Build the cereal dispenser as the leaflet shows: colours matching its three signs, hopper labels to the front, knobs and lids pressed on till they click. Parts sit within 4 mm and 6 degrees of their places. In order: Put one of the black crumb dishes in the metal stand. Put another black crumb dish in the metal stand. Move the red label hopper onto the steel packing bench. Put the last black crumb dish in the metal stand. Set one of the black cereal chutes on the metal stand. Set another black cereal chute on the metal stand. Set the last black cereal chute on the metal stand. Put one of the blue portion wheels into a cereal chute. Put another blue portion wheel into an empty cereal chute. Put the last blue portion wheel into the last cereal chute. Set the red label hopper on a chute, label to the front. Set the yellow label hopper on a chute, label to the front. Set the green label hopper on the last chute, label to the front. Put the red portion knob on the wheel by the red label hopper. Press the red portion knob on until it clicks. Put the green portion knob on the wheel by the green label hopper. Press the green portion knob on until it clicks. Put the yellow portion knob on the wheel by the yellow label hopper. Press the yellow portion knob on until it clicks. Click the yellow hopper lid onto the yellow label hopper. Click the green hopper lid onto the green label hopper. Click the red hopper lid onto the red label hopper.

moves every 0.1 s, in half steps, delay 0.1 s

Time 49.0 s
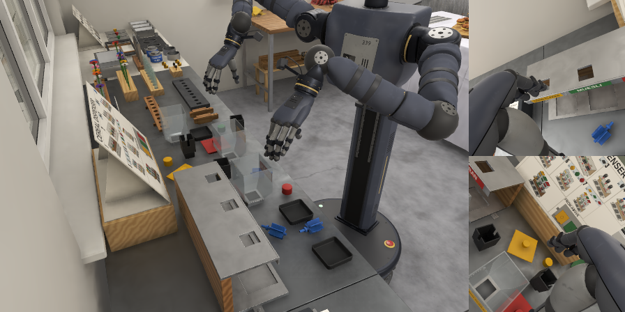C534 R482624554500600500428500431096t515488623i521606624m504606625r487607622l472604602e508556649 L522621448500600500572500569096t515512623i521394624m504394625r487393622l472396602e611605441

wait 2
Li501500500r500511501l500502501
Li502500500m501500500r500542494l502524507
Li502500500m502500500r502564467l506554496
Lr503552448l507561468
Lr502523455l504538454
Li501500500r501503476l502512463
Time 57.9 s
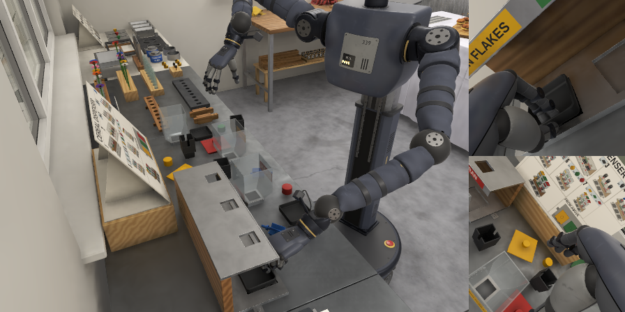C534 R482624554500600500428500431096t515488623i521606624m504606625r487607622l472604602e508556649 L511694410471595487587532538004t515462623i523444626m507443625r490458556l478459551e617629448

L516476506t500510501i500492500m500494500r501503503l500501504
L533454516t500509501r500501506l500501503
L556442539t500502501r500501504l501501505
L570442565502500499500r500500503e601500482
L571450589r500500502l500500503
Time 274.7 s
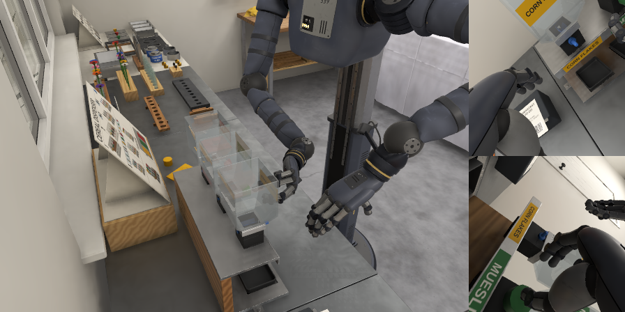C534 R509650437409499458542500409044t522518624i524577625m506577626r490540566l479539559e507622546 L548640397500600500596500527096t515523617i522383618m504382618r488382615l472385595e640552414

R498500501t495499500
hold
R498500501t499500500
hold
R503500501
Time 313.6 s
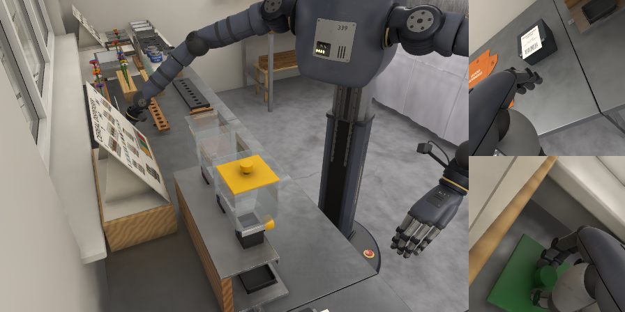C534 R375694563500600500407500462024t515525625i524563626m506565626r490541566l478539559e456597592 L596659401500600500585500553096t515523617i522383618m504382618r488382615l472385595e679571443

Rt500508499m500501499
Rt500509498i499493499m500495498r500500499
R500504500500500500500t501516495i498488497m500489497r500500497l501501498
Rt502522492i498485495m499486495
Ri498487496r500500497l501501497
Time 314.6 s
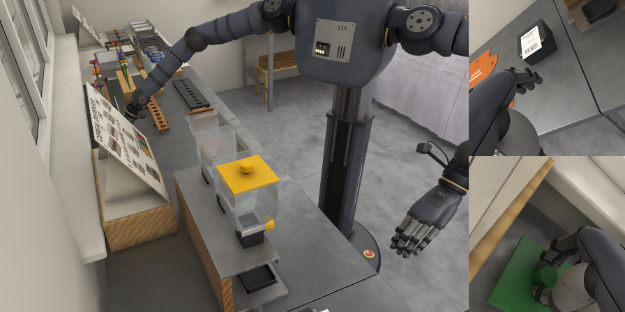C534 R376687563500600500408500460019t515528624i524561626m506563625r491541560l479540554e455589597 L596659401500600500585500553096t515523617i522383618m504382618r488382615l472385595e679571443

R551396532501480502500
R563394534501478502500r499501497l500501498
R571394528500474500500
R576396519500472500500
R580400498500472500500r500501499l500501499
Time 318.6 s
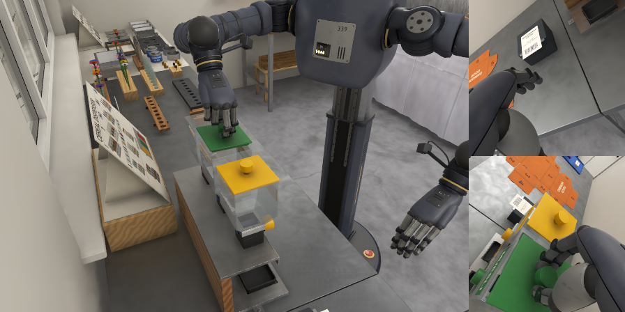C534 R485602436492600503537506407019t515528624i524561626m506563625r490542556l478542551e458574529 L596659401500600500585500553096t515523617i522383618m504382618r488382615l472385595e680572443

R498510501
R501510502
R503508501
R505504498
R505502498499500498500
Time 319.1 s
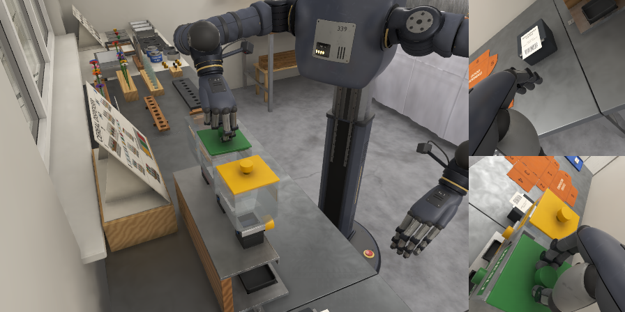C534 R485604435492600503536506407019t515528624i524561626m506563625r490542556l478542551e458575529 L596659401500600500585500553096t515523617i522383618m504382618r488382615l472385595e680572443

R502504499498500495500
R496508502496502491500
R493510503496502491500
R495510504496500491500
R498504501
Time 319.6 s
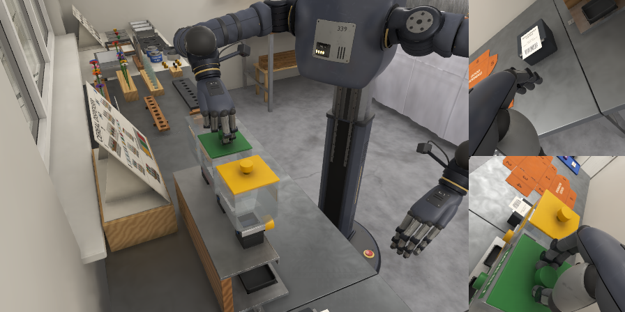C534 R485606436499600500535500406019t515528624i524561626m506563625r490542556l478542551e457578532 L596659401500600500585500553096t515523617i522383618m504382618r488382615l472385595e680572443

hold
hold
Rt504522493i497488496r500501499
Rt504527490i497485494m499487494
R498504501t505534486i497482493m499484492
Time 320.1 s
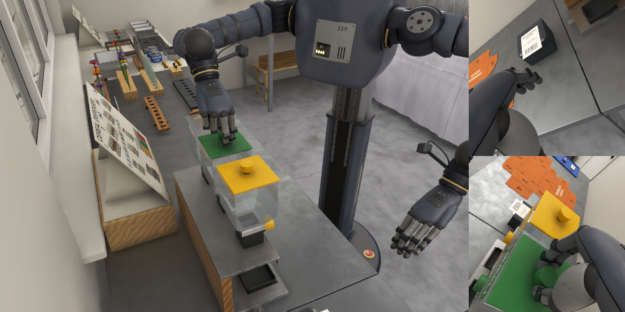C534 R485606435500600500535500406019t515528624i524561626m506563625r490543556l478542551e457579532 L596659401500600500585500553096t515523617i522383618m504382618r488382615l472385595e680572443

R498508501t505535485i497481492m499483492
R498512501t505536485
R501520502
R498526501
R498532501
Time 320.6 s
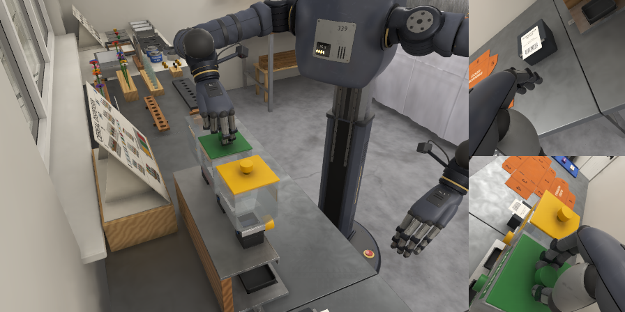C534 R485607436500600499535499406018t515529624i524561625m505563625r490543556l478542551e457579532 L596659401500600500585501553096t515523617i522383618m504382618r488382615l472385595e679572443

hold
hold
R497522499
R497514499e499498503
R497506499
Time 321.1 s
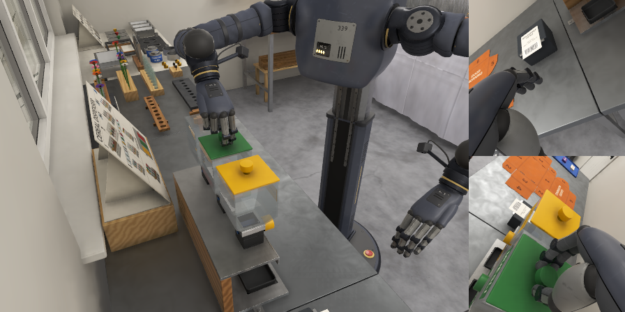C534 R485607436500600500535500406018t515529624i524561625m505563625r490543556l478542551e457579532 L596659401500600500585500553096t515523617i522383618m504382618r488382615l472385595e679572443

R498500501
Rt504535484i496482493
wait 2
R500498500t503526491i498487496m500488495
Rt501508499i499496499m500496499
Rt500499500i500501500m500501500
R500498500t500498500i500502500m500502500
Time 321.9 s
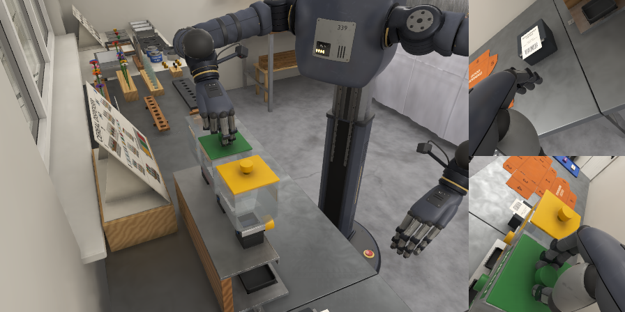C534 R485607436500600500535500406020t515528625i524561626m505563626r490543556l478542551e457578532 L596659401500600500585500553096t515523617i522383618m504382618r488382615l472385595e679571443

Rt500497499i500503499m500503499
Rt500497499i500505499m500504499r500500501
Rt500489500i500515500m500513500r500499502l500500503
R500494500t500488500i499517500m501514500r500498506l501498505
R501470502i499512500r500499504l501498506
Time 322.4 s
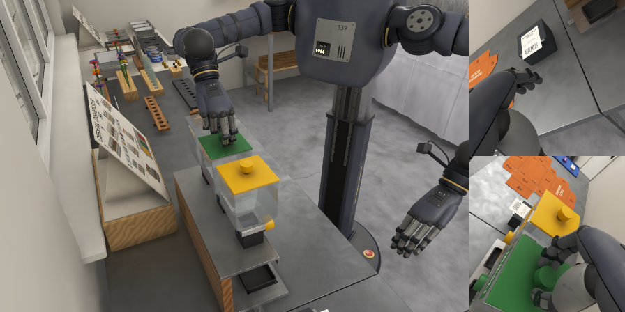C534 R485607436500600500535500406038t515520624i524573625m505573625r490542557l478542553e457578532 L596659401500600500585500553096t515523617i522383618m504382618r488382615l472385595e679571443

R501446506r500497504l500499503
R504440529500496500500r500498503l500500502
R509452555499490498500r500499503l500500502
R510476587499488498500r500500502
R509500612500486500500r500500502e467506591
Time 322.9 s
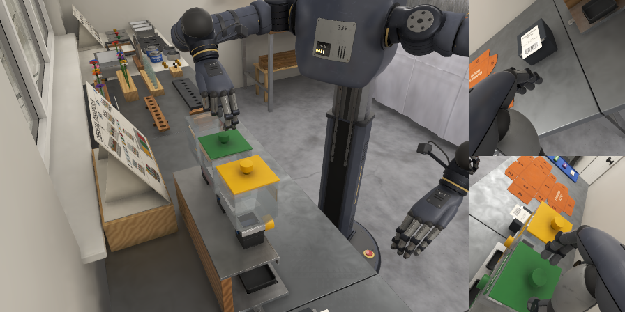C534 R487595443500600499540499408053t515513624i523581625m506580625r490539564l478540558e453574539 L596659401500600500585500553096t515523617i522383618m504382618r488382615l472385595e679571443

R507520621500486500500i500499500r500500502l500499501
R507532621502486499500r500501501
R506542619502488499500r500501501
R503550617502488499500l501500500
R498556615502488499500
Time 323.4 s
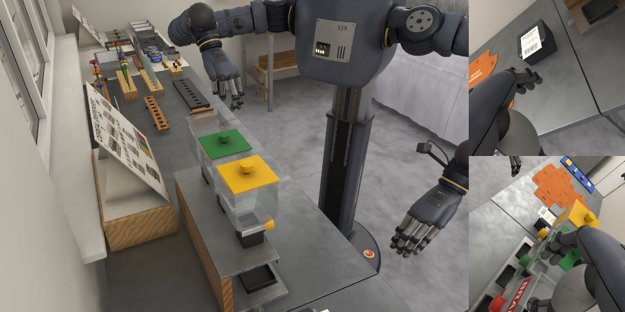C534 R488602475500600499550499413053t515513624i523580625m506580625r490540566l478539559e448579569 L596659401500600500585500553096t515523617i522383618m504382618r488382615l472385595e679572443

R490560611502486499500
R484566609502488499500
R482568604502488499500
R479570601502488499500
R476572600500488500500
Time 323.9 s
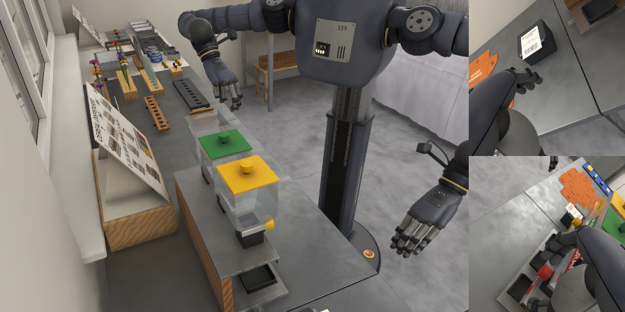C534 R485619504500600499560500420053t515513624i523580625m506580625r490540566l479539559e455577602 L596659401500600500585500553096t515523617i522383618m504382618r488382615l472385595e679572443

R476572600500490500500
R476572600500490500500
R473574599500488500500
R473574597500488500500
R473574597503488501500
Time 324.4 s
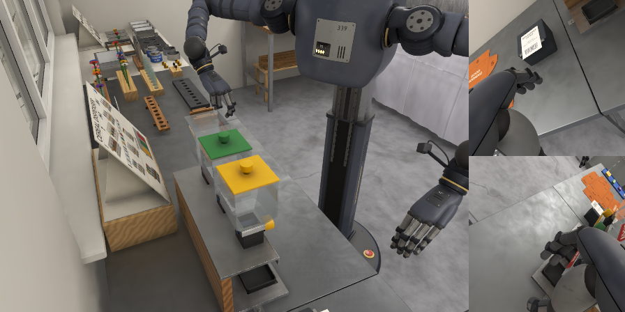C534 R478638531500600499567499426053t515513624i523580625m506580625r490540566l479539559e467563622 L596659401500600500585500553096t515523617i522383618m504382618r488382615l472385595e679572443

R473574597503488501500
R474576596500488500500
R474578594498488501500
R475580592500488500500
R476584589501488502500
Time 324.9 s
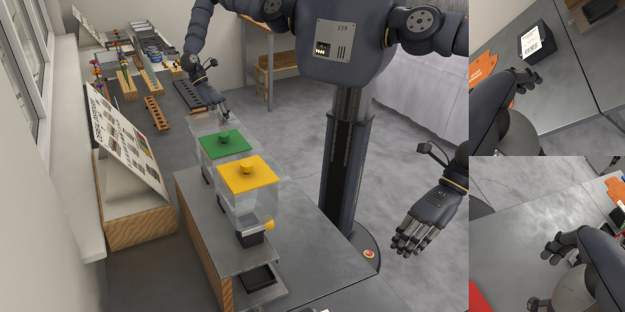C534 R471659557500600499574499433053t515513624i523580625m506580625r490540566l479539559e471559625 L596659401500600500585500553096t515523617i522383618m504382618r488382615l472385595e679572443

R479588577501490502500
R483586562500490500500
R490578537
R496564515
R501538502501498502500
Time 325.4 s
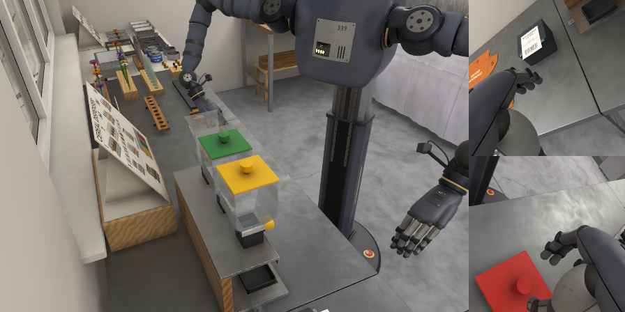C534 R467681573501600499579499439053t515513624i523580625m506580625r490540566l479539559e466568621 L596659401500600500585500553096t515523617i522383618m504382618r488382615l472385595e679572443

hold
hold
R500498500
R498504501t500505500i500496500m500496500
R499526498500502500500i500495500m500495500
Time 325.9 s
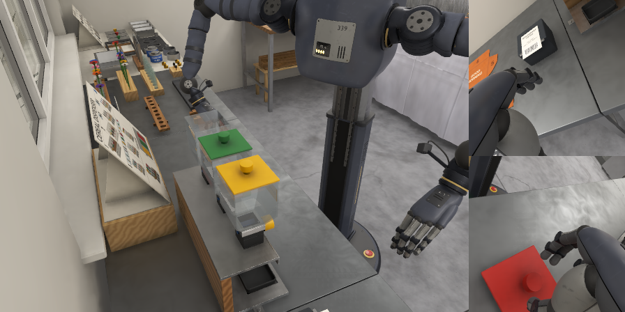C534 R467684573500600499579500439052t515513624i523580625m506580625r490540566l479539559e465569620 L596659401500600500585500553096t515523617i522383618m504382618r488382615l472385595e679572443

R501546497t500505500
R501546497t500504500i500496500m500496500
R499532498501500502500t500504500i500496500m500496500
R500516500i500496500m500496500
Rt500503500i500496500m500496500
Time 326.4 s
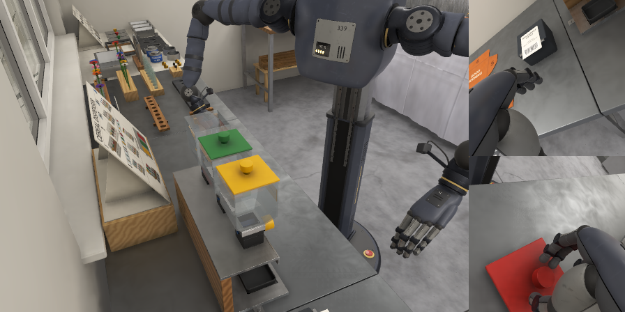C534 R467694572500600500579500439038t515520624i523573625m506573625r490540566l479539559e463576616 L596659401500600500585500553096t515523617i522383618m504382618r488382615l472385595e679572443

Rt500504500i500496500m500496500
Ri500496500m500496500
Rt500504500i500496500m500496500
Rt500504500i500496500m500496500
Rt500504500i500495500m500496500
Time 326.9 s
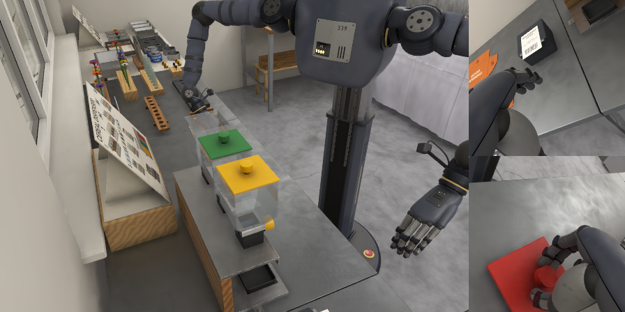C534 R467694573499600500579500439028t515525624i523567625m506567625r490540566l479539559e463576616 L596659401500600500585500553096t515523617i522383618m504382618r488382615l472385595e679572443

Rt500504500i500496500m500496500
Rt500499500i500495500m500496500
Rt500503499i500498499m500499499
Rt501512497i499496498m500496498r500500498l500500498
Rt502522494i499493498m500493497r500500497
Rt502522493i499491497m500491496l500500497
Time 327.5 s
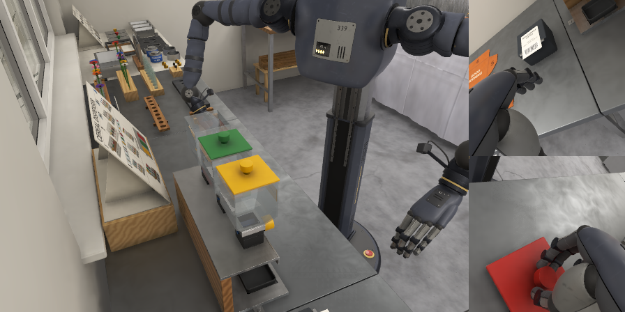C534 R467694573499600500579500439021t515527624i524563625m506564625r490540565l479539558e463576616 L596659401500600500585500553096t515523617i522383618m504382618r488382615l472385595e679572443

R500496500t501520494i499490497r500500497
R501476497t501520494i498489497m500490496r500500497l501501498
R501450493r500500497l501501498
R500424476r500500497l500501498
R501406456
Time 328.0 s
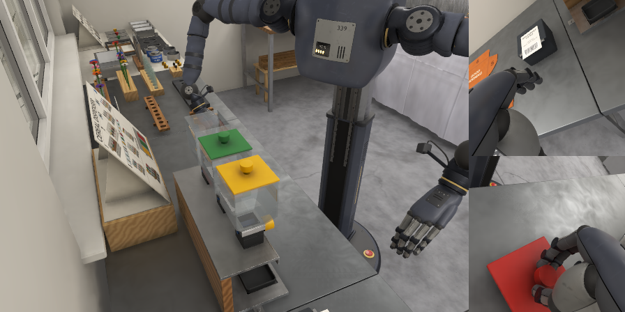C534 R467687572499600500579500439020t515529624i524563625m507563625r491540560l479540555e465570620 L596659401500600500585500553096t515523617i522383618m504382618r488382615l472385595e679572443

R502398440501500502500r500501497l500500498
R503398431
R502402425l500501498e510488513
R501404423501500502500
R501404421t502520494r499501499
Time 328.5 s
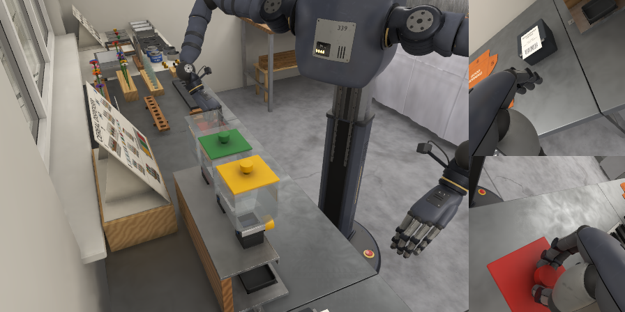C534 R467660554498600500579502439020t515529624i523563625m507563625r491541557l479541552e469563624 L596659401500600500585500553096t515523617i522383618m504382618r488382615l472385595e679571443

R501406423
R502406420500502500500
R503406418501502502500r500501499l500500499
R502408419
R502408419
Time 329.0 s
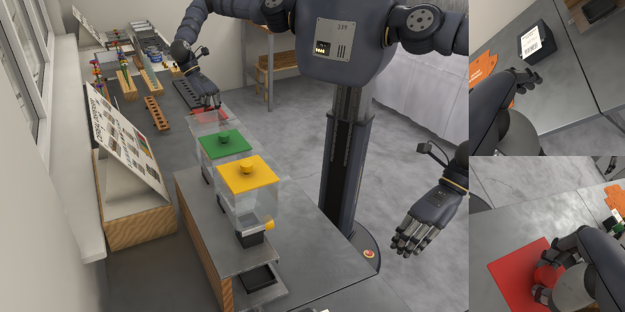C534 R468634533496600501579504438020t515529624i523563625m507563625r490542556l478542551e464567618 L596659401500600500585500553096t515523617i522383618m504382618r488382615l472385595e679571443

R503408416501500502500
R502410414
R503414411
R504416409
R506424404501500502500
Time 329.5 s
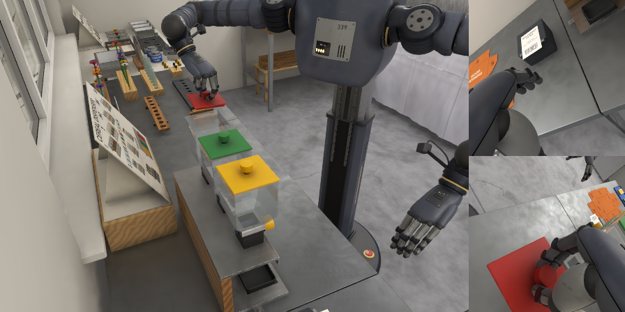C534 R468610510495600502579505438020t515529624i523563625m507563625r490542556l478542551e452575596 L596659401500600500585500553096t515523617i522383618m504382618r488382615l472385595e679571443

R510434398
R511450390501500502500e480490374
R513466385502500504500
R514484387
R514502396
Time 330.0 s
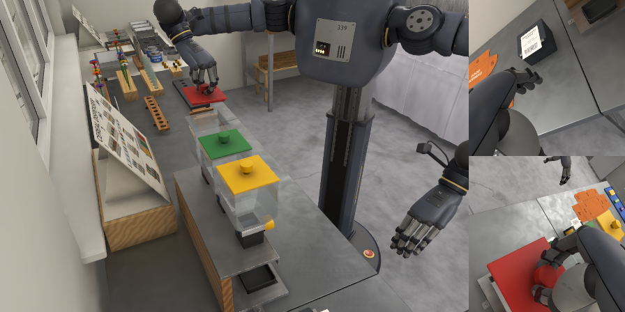C534 R471596481493600503579508439020t515529624i523563625m507563625r490542556l478542551e448573562 L596659401500600500585500553096t515523617i522383618m504382618r488382615l472385595e679571443

R508524424499500503500
R503536457
R500528485
hold
hold
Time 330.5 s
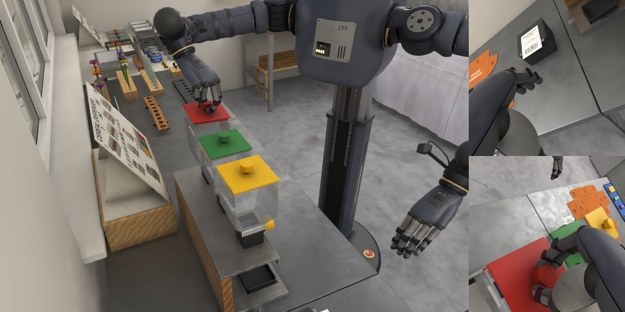C534 R472601467492600504578509439020t516529624i523563625m507563625r490542556l478542551e449575552 L596659401500600500585500553096t515523617i522383618m504382618r488382615l472385595e679571443

R500500500
hold
R499506498502498499500
R498510501504498498500
R498512501505498498500
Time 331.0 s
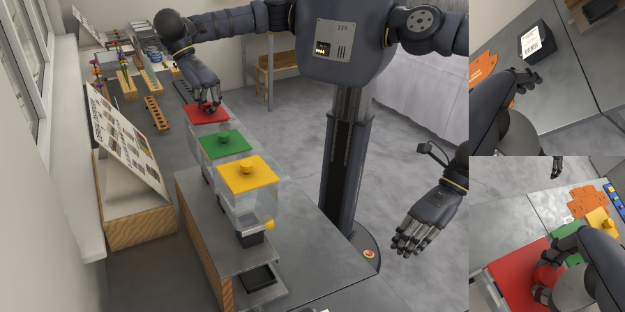C534 R472602467492600504579509439020t516529624i523563625m507563625r490542556l478542551e450576551 L596659401500600500585500553096t515523617i522383618m504382618r488382615l472385595e679571443

R498510501
R499510498
R502506499
R505502498
R504502498498500496500
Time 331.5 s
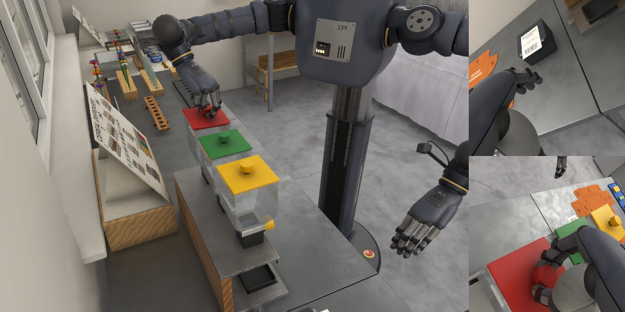C534 R472605466493600506579509440020t516529624i523563625m507563625r490542556l478542551e450577550 L596659401500600500585500553096t515523617i522383618m504382618r488382615l472385595e679571443

R500506500497500493500
R496508502495500489500
R495510502495500489500
R495508504497500493500
R497504503498500496500
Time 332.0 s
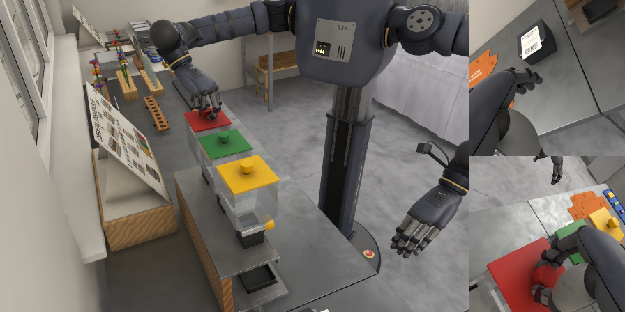C534 R472607466500600503580501440020t516529624i523563625m507563625r490542556l478542551e450580553 L596659401500600500585500553096t515523617i522383618m504382618r488382615l472385595e679571443

hold
hold
R500504500t503524492i499488496m499489496r500501500
R498508501t504532487i498484494m499485494
R498514501t504533486i498483493m499485493
R498520501t503534486i497482493m499484493
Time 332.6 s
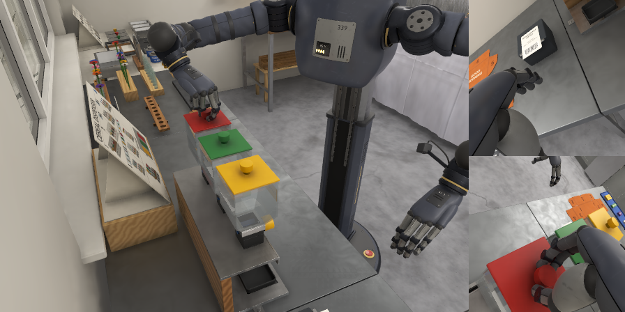C534 R472607467502600502580500440019t516529624i524563625m506563625r490543556l478542551e450580553 L596659401500600500585500553096t515523617i522383618m504382618r488382615l472385595e679571443

R498526501e500504504
R498532501e500506504
R498534501t503534485i497483494
R498530501
R498524501
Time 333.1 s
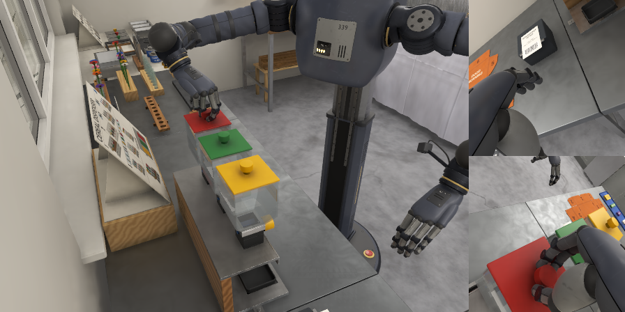C534 R472607467501600501580500439018t516529624i524562625m506562625r490543556l478542551e450580553 L596659401499600500585501553096t515523617i522383618m504382618r488382615l472385595e679571443

R498516501
R498508501
R498502501
R498500501
hold
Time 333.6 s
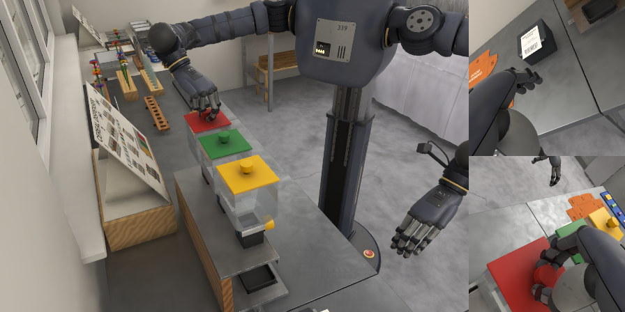C534 R472607467502600502580500440018t516529624i525563625m506562625r490543556l478542551e450580553 L596659401500600500585500553096t515523617i522383618m504382618r488382615l472385595e679572443

hold
Rt502524491i497487496m500488495
R500498500t500507498i499496499m500496499
Rt500499500i500501500m500501500
Rt500498500i500502500m500502500
Rt500498500i500504500m500504500
Rt500497500i500504500m500504500
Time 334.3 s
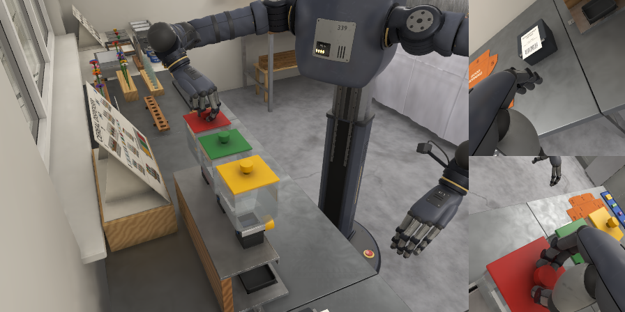C534 R472607467501600502580500440023t516526624i525565625m506564625r490543556l478542551e450579553 L596659401500600500585500553096t515523617i522383618m504382618r488382615l472385595e679571443

Rt500488500i500514500m500514500r500499502l500499501
R500494500t500481500i500520500m500520500r500498506l501498505
R501468502t500476500i499524500m500525500r500498504l500498504
R499440507t500475500i499525500m501526500r500498506l501498504
R492422532t500479499i499520499m501521500r500499505l501499505
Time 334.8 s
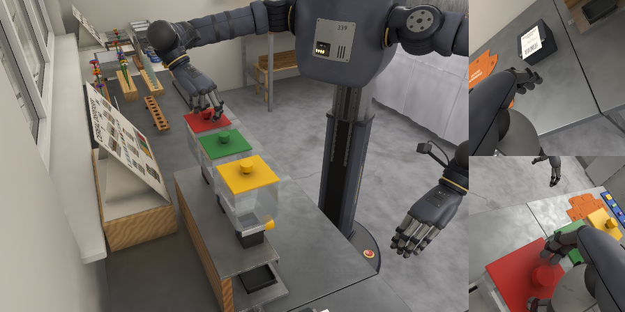C534 R472602467502600502580500440070t515505625i524590626m506589626r490541561l478540555e449577552 L596659401500600500585500553096t515523617i522383618m504382618r488382615l472385595e679571443

R486416558l501500504e490460537
R479418581
R476426591r500500501
R479440581
R484456559
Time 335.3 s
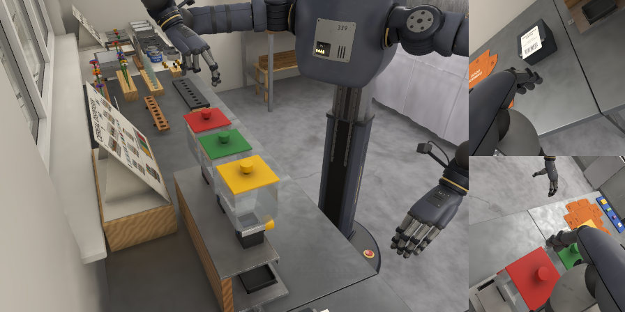C534 R467582485501600502580500440096t516488623i523605624m507606625r490540566l479539559e447569567 L596659401500600500585500553096t515523617i522383618m504382618r488382615l472385595e679571443

R492476532
hold
hold
hold
hold
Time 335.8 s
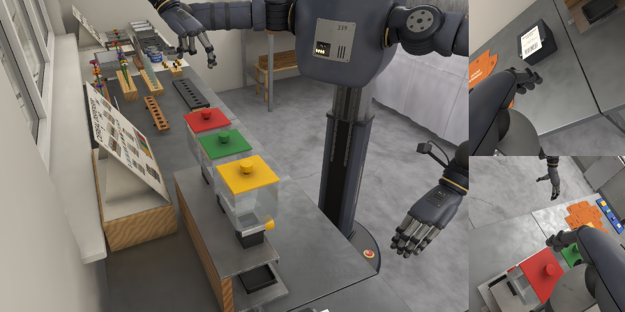C534 R466577491501600502580500440096t516488623i523605624m507606625r490540566l479539559e447568569 L596659401500600500585500553096t515523617i522383618m504382618r488382615l472385595e679571443

hold
hold
hold
hold
hold
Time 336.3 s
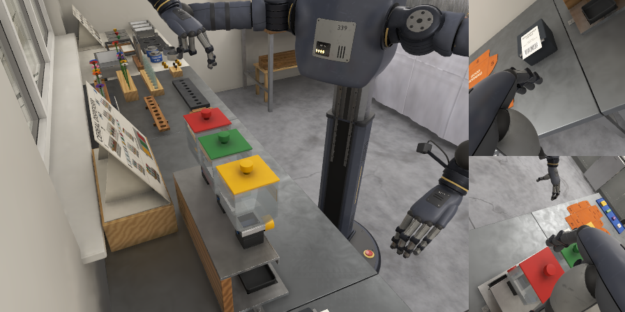C534 R466577491501600503580500440096t516488623i523605624m507606625r490540566l479539559e447568569 L596659401500600500585500553096t515523617i522383618m504382618r488382615l472385595e679571443

hold
hold
hold
hold
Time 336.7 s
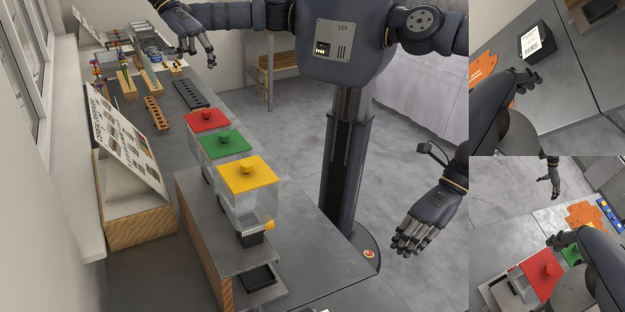C534 R466577491501600503580500440096t516488623i523605624m507606625r490540566l479539559e447568569 L596659401500600500585500553096t515523617i522383618m504382618r488382615l472385595e679571443

hold
hold
hold
hold
hold
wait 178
done
